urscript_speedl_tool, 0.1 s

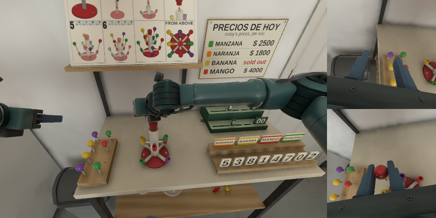R -67 299 403, -35 69 64, 93 16 34, 23. L -351 264 325, 10 64 76, 99 -1 -12, 46. Base. Head -5 35. Camera 500, 0 58 82, 100 0 0

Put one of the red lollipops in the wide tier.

speedl(in_tool([0.020, 0.220, 0.004, 0.15, -0.12, 0.07]), a=5) # right
rq_move(210) # right
speedl(in_tool([0.000, 0.000, 0.000, 0.00, 0.00, 0.00]), a=5) # left
rq_move(147) # left
set_base([0.000, 0.000, 0.00])
set_head([0.00, 0.00])
